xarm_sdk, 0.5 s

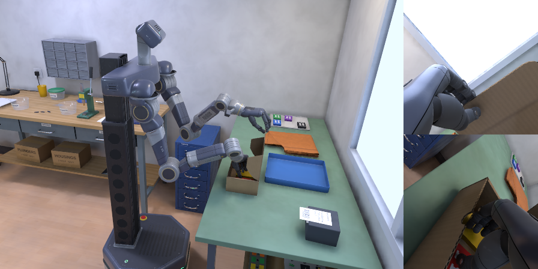R 513 -91 33, 30 1 -95, 6 100 3, 44, tips 15 17 125, 21 76 126, 4 76 125, -12 77 122, -28 79 110. L 607 -80 272, 56 -11 -82, -81 16 -57, 1, tips 15 -37 124, 20 -53 126, 4 -53 125, -12 -54 121, -28 -54 109. Base. Camera 405 -1384 816, -6 91 -41, 100 8 3
right.set_servo_cartesian([513.2, -90.5, 32.9, 178.4, 17.6, 176.3])
right.set_gripper_position(389)
right.move_thumb(14.8, 17.4, 124.9)
right.move_index(21.0, 76.3, 125.7)
right.move_middle(4.2, 76.3, 124.9)
right.move_ring(-12.2, 76.9, 121.6)
right.move_little(-28.0, 78.6, 109.6)
left.set_servo_cartesian([607.3, -80.1, 272.3, -145.2, 0.2, -101.2])
left.set_gripper_position(9)
left.move_thumb(15.3, -37.4, 124.4)
left.move_index(20.4, -53.4, 125.5)
left.move_middle(4.1, -53.3, 124.8)
left.move_ring(-12.1, -54.1, 121.3)
left.move_little(-27.7, -54.4, 109.3)
base.move(0.0, 0.0, 0.0)

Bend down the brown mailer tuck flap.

right.set_servo_cartesian([512.8, -91.8, 24.8, 179.0, 17.0, 176.3])
right.set_gripper_position(384)
right.move_thumb(16.8, 18.4, 123.8)
right.move_index(22.0, 76.5, 125.6)
right.move_middle(4.2, 76.9, 125.3)
right.move_ring(-12.2, 77.3, 121.6)
right.move_little(-28.0, 79.0, 109.6)
left.set_servo_cartesian([569.9, -74.3, 262.0, -133.3, -0.1, -101.3])
left.set_gripper_position(0)
left.move_thumb(16.2, -51.4, 119.4)
left.move_index(20.0, -45.6, 122.6)
left.move_middle(4.3, -51.8, 123.7)
left.move_ring(-11.8, -52.1, 120.4)
left.move_little(-26.9, -53.0, 108.9)
base.move(0.2, 0.2, 0.0)
